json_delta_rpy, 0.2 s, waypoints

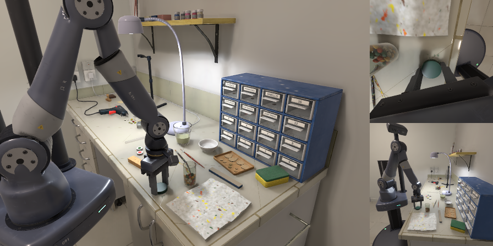R 264 257 814, 0 -1 -100, -12 -99 1, 48. Camera 620 -264 1303, -41 83 -39, 90 43 -3

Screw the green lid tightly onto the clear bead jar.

{"arm": {"position": {"x": -0.2, "y": -0.5, "z": 10.0}, "rotation": {"roll": 0.4, "pitch": 0.2, "yaw": 0.7}, "grip": 0.35}}
